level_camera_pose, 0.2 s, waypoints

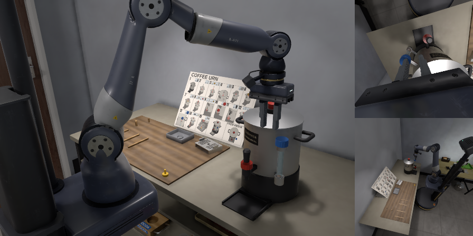R 242 377 842, -1 100 -5, -73 2 68, 27. Base. Camera 1460, -2 38 93, 100 6 0
R561594461499600495427502568027 B500500500

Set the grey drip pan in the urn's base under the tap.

R555596463499600493416503555027
